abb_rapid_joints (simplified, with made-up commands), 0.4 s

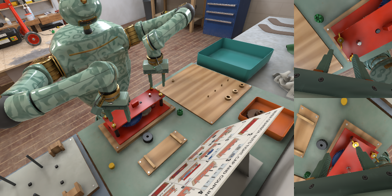R joints 112 32 -88 109 -119 116 85, 468 -110 139, 0 0 -100, -72 -69 0, 64. L joints 126 40 -102 124 -104 100 4, 415 143 139, 0 0 -100, -71 -70 0, 48. Torso joints 227. Base. Camera 878 -236 585, -63 41 -66, 63 76 -12
T_ROB_R: MoveAbsJ [112.0,32.3,-87.7,109.2,-119.0,115.6,85.2], v10, fine, tool0;
T_ROB_R: g_MoveTo 63.7;
T_ROB_L: MoveAbsJ [126.4,40.3,-102.0,123.5,-104.1,100.0,4.3], v10, fine, tool0;
T_ROB_L: g_MoveTo 47.9;
Set_torso [227.4];
Set_base [0.0,0.0,0.0];

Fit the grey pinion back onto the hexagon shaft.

T_ROB_R: MoveAbsJ [113.2,22.8,-91.0,95.7,-117.4,112.5,65.2], v150, fine, tool0;
T_ROB_L: MoveAbsJ [124.9,38.9,-104.1,109.4,-105.7,101.5,8.1], v200, fine, tool0;
Set_base [0.1,-0.2,0.0];
